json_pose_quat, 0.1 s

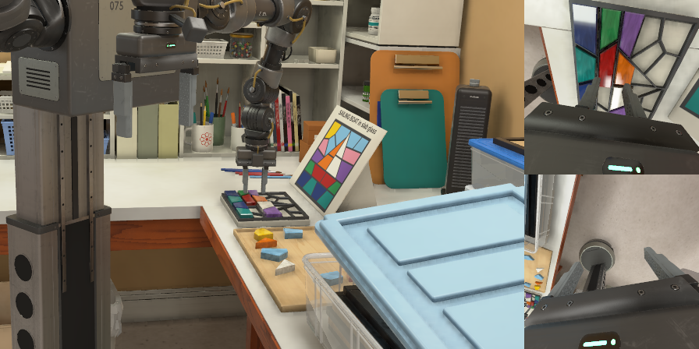R 511 -348 468, 0 0 -100, 0 -100 0, 110. L -21 622 70, -1 1 -100, 72 69 0, 40. Base. Camera 1233 -1108 673, -56 79 -25, 81 59 5
{"right": {"position": [0.511, -0.348, 0.468], "rotation": [0.000, -1.000, 0.000, 0.000], "gripper": 0.110}, "left": {"position": [-0.021, 0.622, 0.070], "rotation": [0.005, -0.393, -0.919, -0.001], "gripper": 0.040}, "base": [0.000, 0.000, 0.000]}

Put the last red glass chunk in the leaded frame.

{"right": {"position": [0.512, -0.348, 0.468]}, "left": {"position": [0.043, 0.617, 0.070], "rotation": [0.003, -0.521, -0.854, 0.002]}}
